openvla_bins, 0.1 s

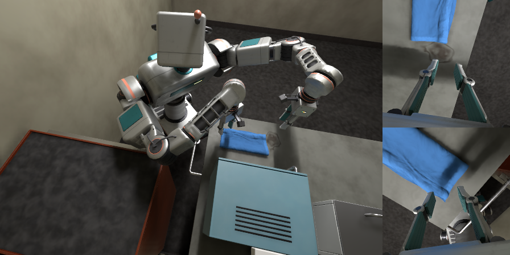R 171 4 854, 6 51 86, -82 51 -25, 50. L 427 -26 794, -2 49 87, 21 -85 48, 36. Camera 1723, 2 -49 -87

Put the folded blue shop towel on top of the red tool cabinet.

128 128 128 128 144 155 89 131 125 127 128 128 128 64
